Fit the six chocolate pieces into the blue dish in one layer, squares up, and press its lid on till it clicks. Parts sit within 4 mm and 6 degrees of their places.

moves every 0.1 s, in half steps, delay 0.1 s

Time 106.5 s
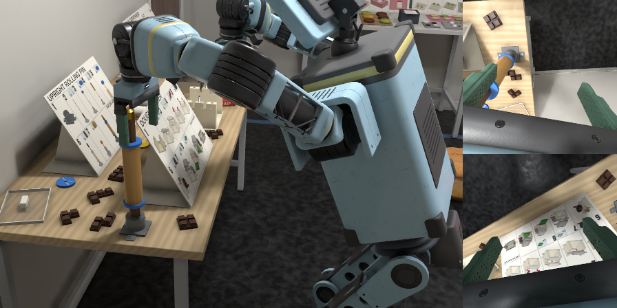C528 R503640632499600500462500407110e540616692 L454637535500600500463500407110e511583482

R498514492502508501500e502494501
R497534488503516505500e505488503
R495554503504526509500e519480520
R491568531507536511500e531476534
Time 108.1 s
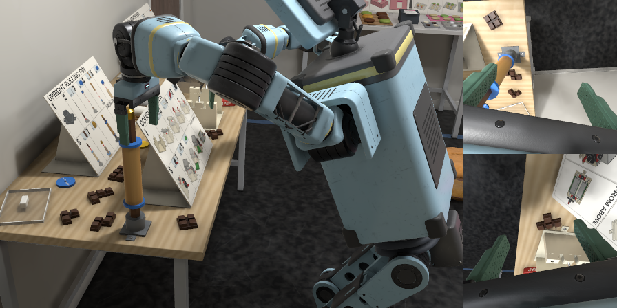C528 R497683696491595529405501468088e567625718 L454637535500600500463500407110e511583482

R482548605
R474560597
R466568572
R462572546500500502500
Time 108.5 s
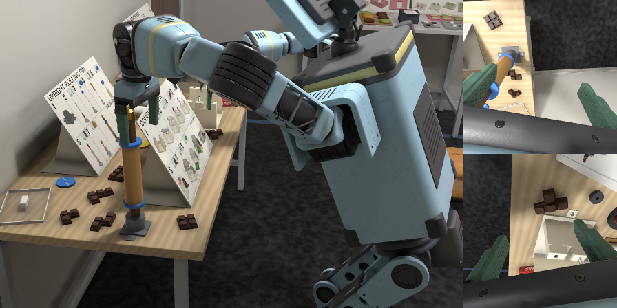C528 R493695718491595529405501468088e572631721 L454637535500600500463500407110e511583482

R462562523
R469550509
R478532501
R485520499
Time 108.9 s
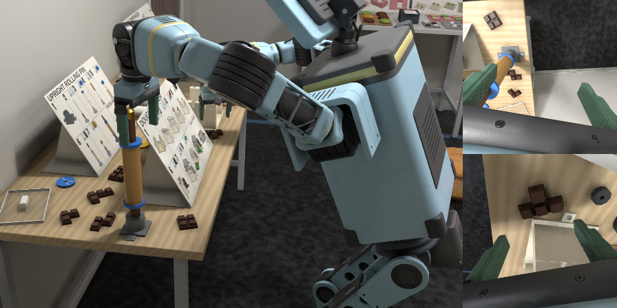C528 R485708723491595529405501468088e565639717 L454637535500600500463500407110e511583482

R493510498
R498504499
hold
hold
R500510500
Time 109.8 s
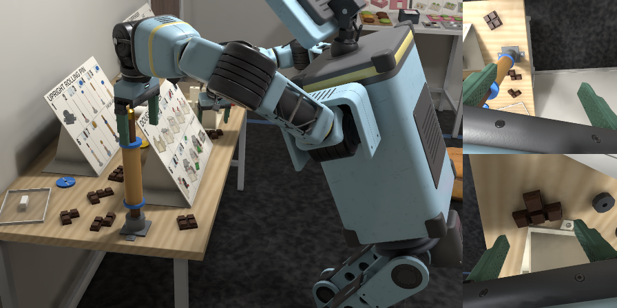C528 R484713723490595529405500468088e564641716 L454637535500600500463500407110e511583482

R500536500
R500532500
R500524500
R500512500
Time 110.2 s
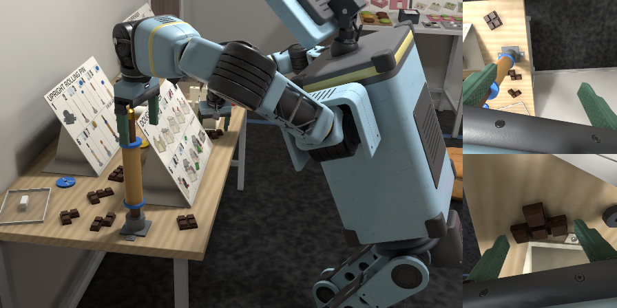C528 R485721723490595529405500468088e563645714 L454637535500600500463500407110e511583482

R500508500
hold
hold
hold
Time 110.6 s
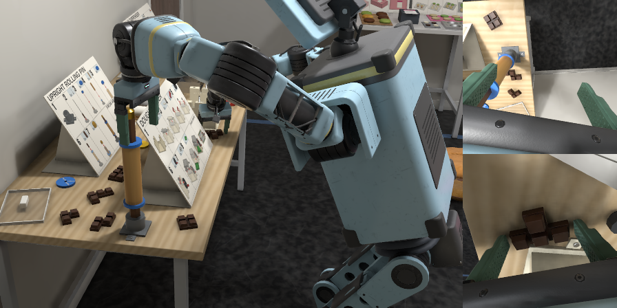C528 R485723723490595529405500468088e563646714 L454637535500600500463500407110e511583482

R500498500500502500483
hold
hold
hold
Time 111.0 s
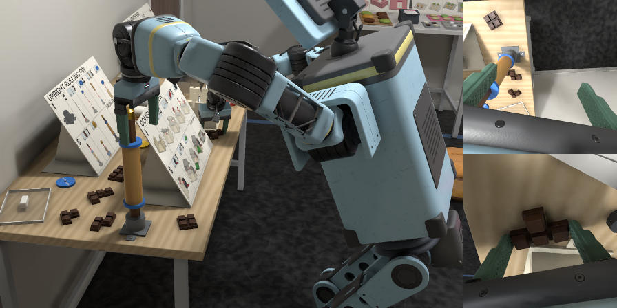C528 R485723723491595529405500468076e563646714 L454637535500600500463500407110e511583482

R500490500
R500470500
R502444493
R510422483
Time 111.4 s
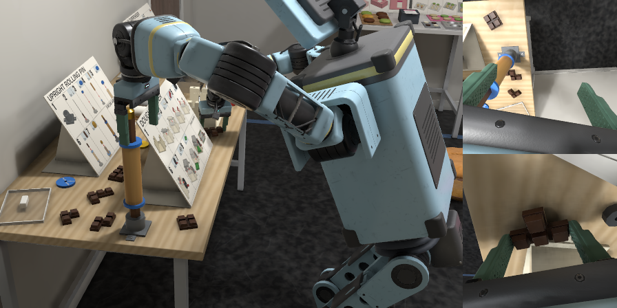C528 R485719723491595529405500468075e563644715 L454637535500600500463500407110e511583482

R518414473500510500500
R529420466500532500500e508456508
R539432466500554498500
R547444472500572498500
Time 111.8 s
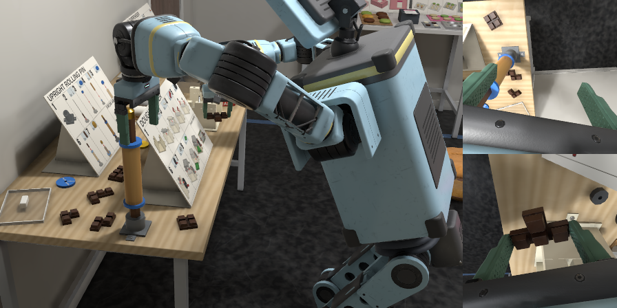C528 R490701717494595531401499484075e567636718 L454637535500600500463500407110e511583482

R558458476500582498500
R567468478500584498500
R572476481501584498500
R574482482501584498500
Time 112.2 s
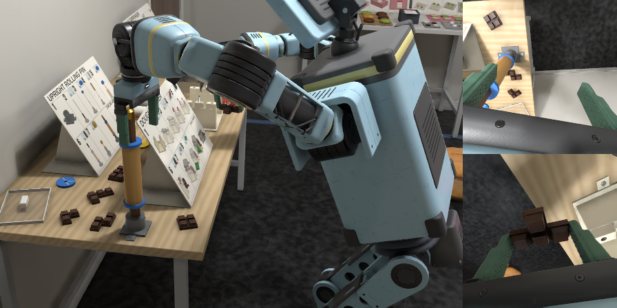C528 R503692712513595528410500543075e569632719 L454637535500600500463500407110e511582482

R574486484500584498500
R574486484500584498500
R573486489500584498500e550496521
R573482495500584498500e561492522
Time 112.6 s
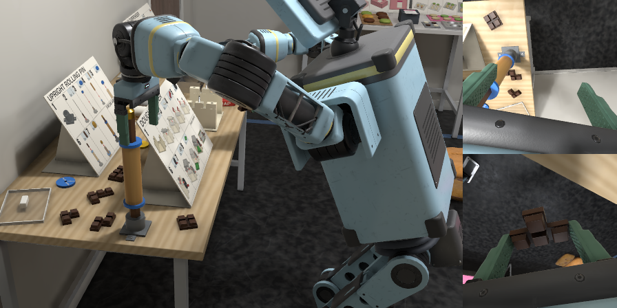C528 R519689708527595515452500588075e576633723 L454637535500600500463500407110e511582482

R568478502500584498500
R564472509501584498500
R558468517501582498500
R553466522500582500500
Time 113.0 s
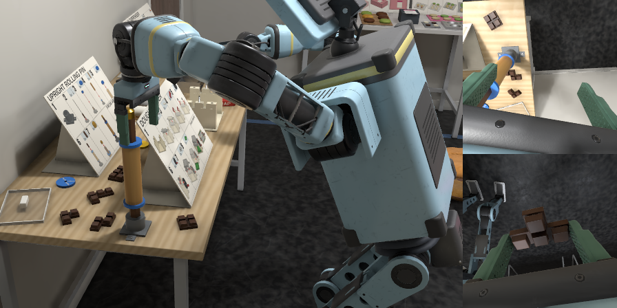C528 R533684710531595496514500599075e590631727 L454637535500600500463500407110e511583482

R548464528500582500500
R543460533500584500500
R537460536500582498500
R536460537500582498500
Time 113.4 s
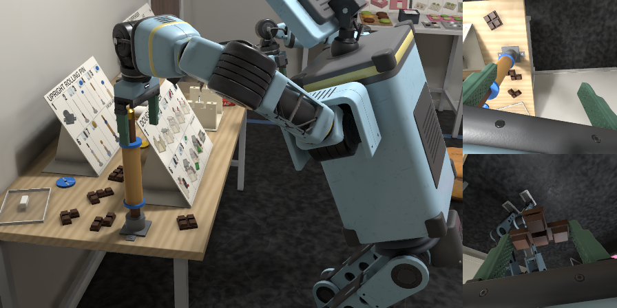C528 R544675716521595478570500571075e607630729 L454637535500600500463500407110e511583482

R534460539500582500500
R533458542500582500500
R533460542500582498500
R531460542501582498500
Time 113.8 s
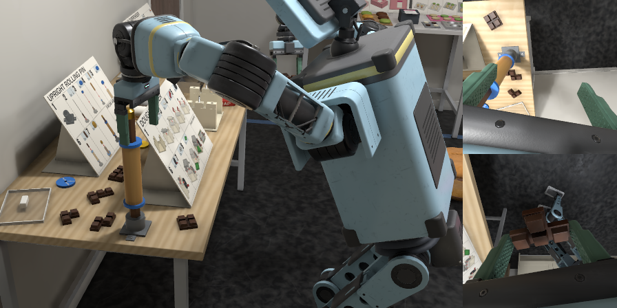C528 R551666725504595469599501516075e621629728 L454637535500600500463500407110e511583482

R531460544501582498500
R533458545500582500500
R533460545500580500500
R533460545500582498500
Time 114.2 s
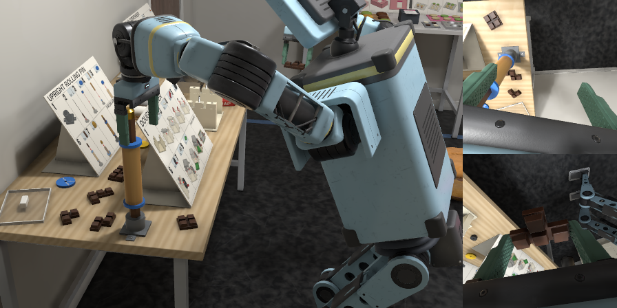C528 R558657735486595472589500455075e634629725 L454637535500600500463500407110e511583482

R531462542500576498500e533506490
R525470535500560500500e525508492
R516482525500540500500e514504497
R507492511e506502499
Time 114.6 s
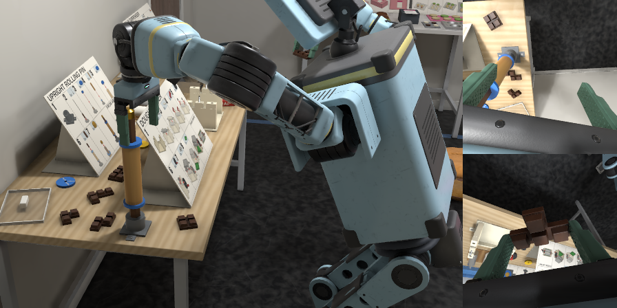C528 R564650743474595483555500417075e641630722 L454637535500600500463500407110e511583482

R500500502500504498500
R500500500
hold
B501499502
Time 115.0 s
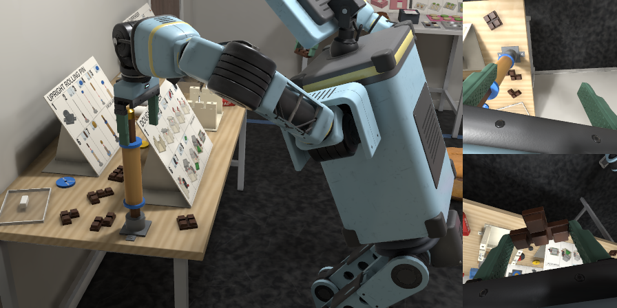C528 R565649744474595484551499414075e642630722 L454637535500600500463500407110e511583482

B505496510
B512491521
R497502503500500500500 B518487532
B524483541
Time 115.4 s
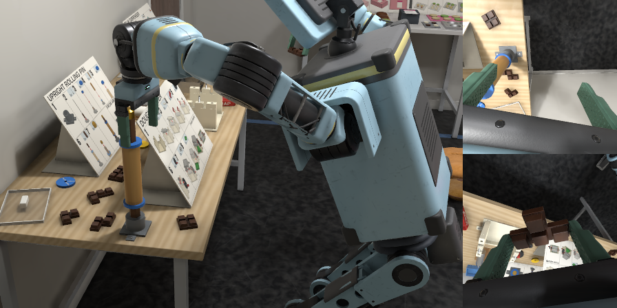C528 R556649745474595483555500417075e636630726 L455637532499600500467500406110e513583482

B529479550
B533476558
B537474565
R498502500 B540473571
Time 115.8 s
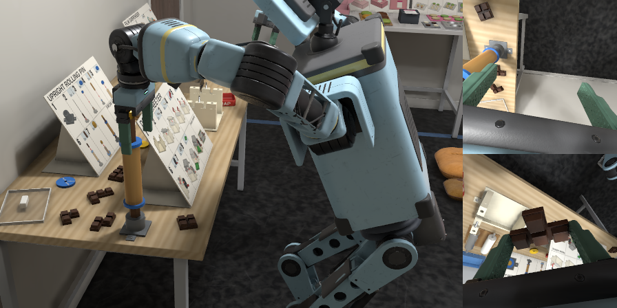C528 R515649751478595478570500428075e595630747 L455637522500600500485500401110e523583484

B543471575
B544470577
B545470578
B545470578
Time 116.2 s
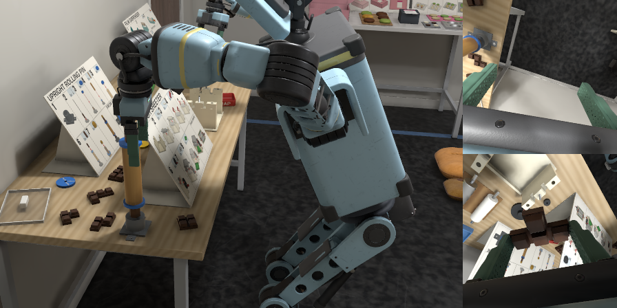C528 R471649747483595474583500444075e557630758 L459637510500600500505500400110e531583486

B543471575
B541472571
B538474566
B533477560
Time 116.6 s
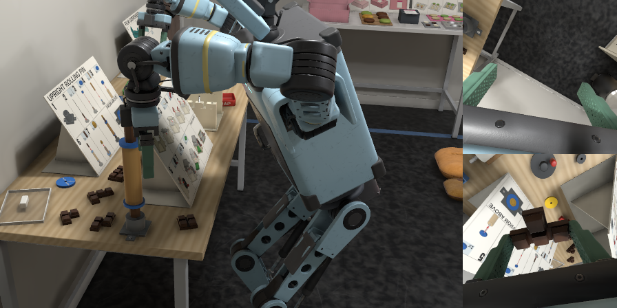C528 R423650732489595471593499464075e503630762 L465637499500600500528500404110e541583492

B528480552
R504496499500500502500 B524483542
B519486533
B513490523
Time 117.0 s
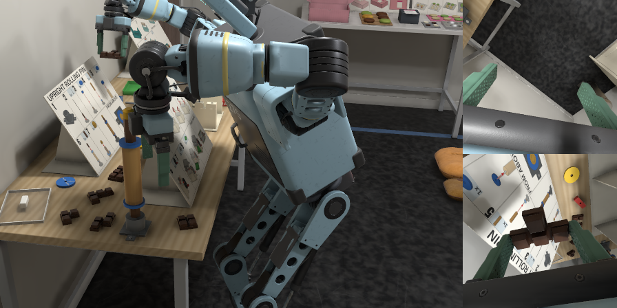C528 R394649716493595470598500479075e466630758 L470637492500600500542500409110e547583497

R502500500 B506495512
R504498499
hold
hold
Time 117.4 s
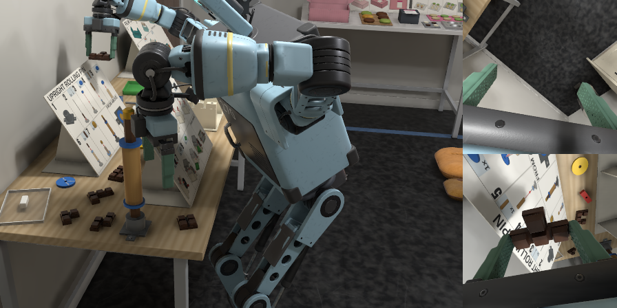C528 R389649712494595470598500482075e456630755 L472637491500600500545500411110e549583499

hold
hold
hold
hold
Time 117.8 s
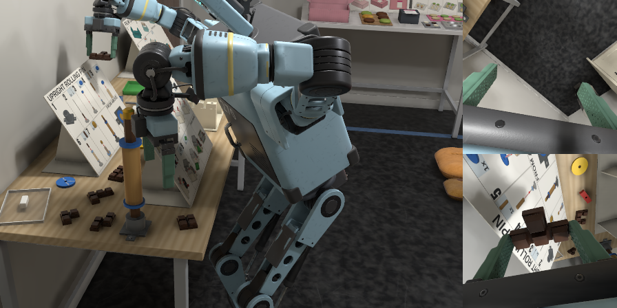C528 R389649712494595470598500482075e457630756 L472637491500600500545500411110e549583498

R499498521
R496496544500502500500
R493496567500510500500
R492494586500518500500
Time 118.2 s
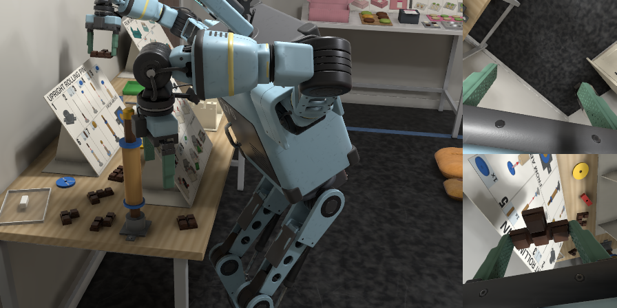C528 R388649721493595470598500479075e459630756 L472637491500600500545500411110e549583499

R490492603500530500500
R488492614500542500500
R487500618502546500500e512506505
R483508617502546500500
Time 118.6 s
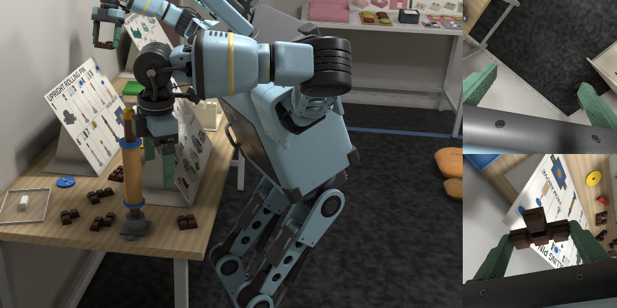C528 R386648745485595472588500452075e462631758 L472637491500600500545500411110e549583499

R474516615502546500500
R467526613502546500500
R463544603502548501500
R464564589502548501500
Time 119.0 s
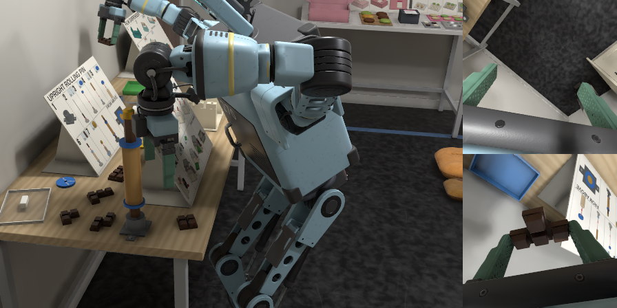C528 R380652767478595478570499428075e460630757 L472637491500600500545500411110e549583499

R467584570502546500500
R472602548502546500500
R476612528502548501500e514516505 Le502500500
R481616515500548502500
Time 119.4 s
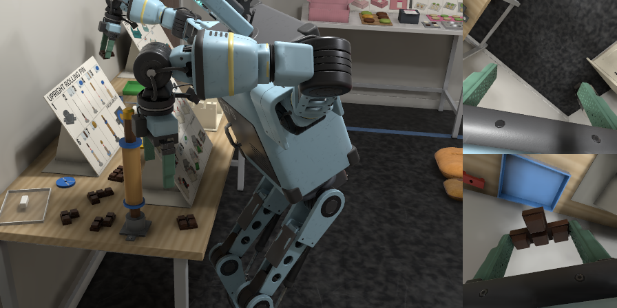C528 R374672781473595488541500409075e458630756 L472637491500600500545500411110e549583499

R481616507500546502500
R483618506500546500500
R484606504500542500500
R486592503500536500500
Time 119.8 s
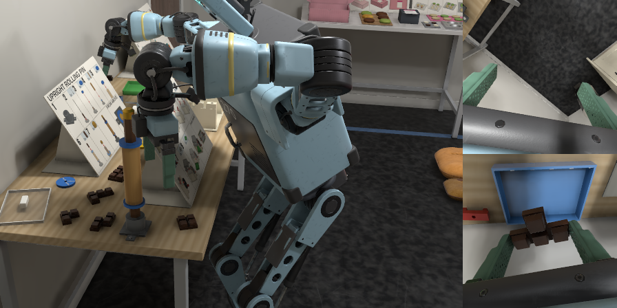C528 R370697783470595498508500400075e459633756 L472637491500600500545500411110e549583498

R490574502500526500500
R494554501500516500500
R496536501
R498520500500502500500
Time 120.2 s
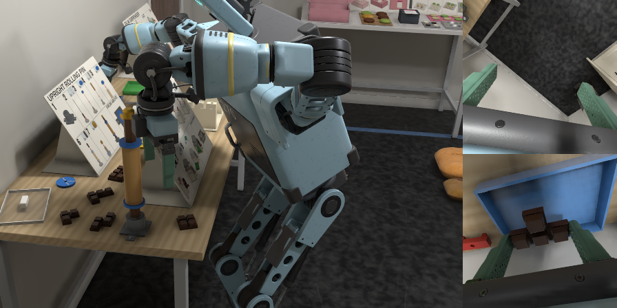C528 R369712784470595503491500400075e453634754 L472637491500600500545500411110e549583498

R498508499
hold
hold
R500488500
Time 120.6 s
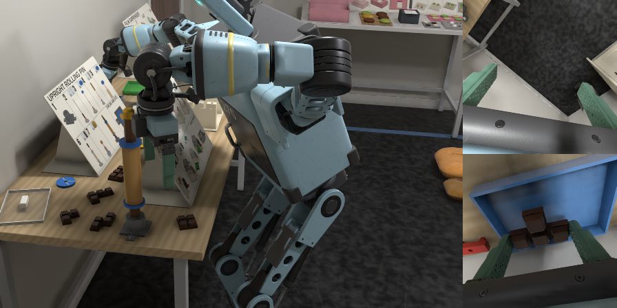C528 R368713784470595503490500400075e451634753 L472637491500600500545500411110e549583498

R500474500
R502466500
R500468500
R500476498
